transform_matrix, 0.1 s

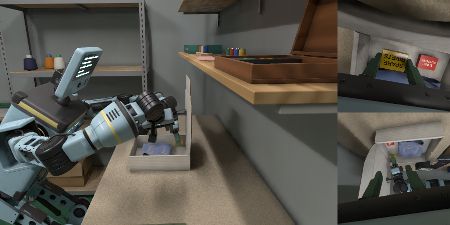R 638 -245 239, 19 73 -66, -98 6 -21, 53. L 712 48 67, 25 -1 -97, -1 -100 0, 54. Base. Camera 650 -1147 561, 1 96 -27, 100 -2 -1
right matrix: 0.118 -0.975 0.188 0.638 -0.683 0.057 0.728 -0.245 -0.720 -0.215 -0.660 0.239; gripper: 0.053
left matrix: 0.968 -0.014 0.249 0.712 -0.013 -1.000 -0.006 0.048 0.249 0.003 -0.969 0.067; gripper: 0.054
base: 0.000 0.000 0.000

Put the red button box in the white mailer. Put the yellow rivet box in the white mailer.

right matrix: 0.022 -0.973 0.231 0.653 -0.638 0.164 0.752 -0.243 -0.770 -0.164 -0.617 0.247
left matrix: 0.968 -0.015 0.249 0.713 -0.014 -1.000 -0.007 0.047 0.249 0.003 -0.968 0.056; gripper: 0.049
